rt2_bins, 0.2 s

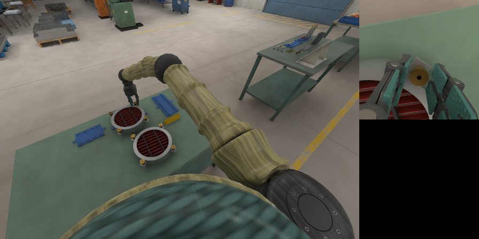R 990 -34 71, -1 0 -100, -26 -96 1, 35. Base. Camera 121 -32 777, 60 -27 -76, -41 -91 0

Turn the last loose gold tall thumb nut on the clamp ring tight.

0 128 128 128 128 128 166 175 128 128 128
